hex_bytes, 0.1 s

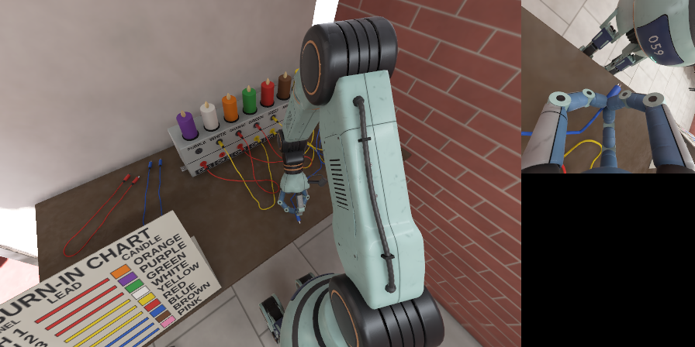R 122 660 316, 12 81 -58, -77 -30 -57, 1, tips 0 -10 132, 5 3 129, -8 6 132. Base. Head -28 54. Camera 710, 0 81 59, 100 0 0

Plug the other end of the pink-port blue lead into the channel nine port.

800800800800800800FFF80080F7F77F47F97F5800800800800800800800800
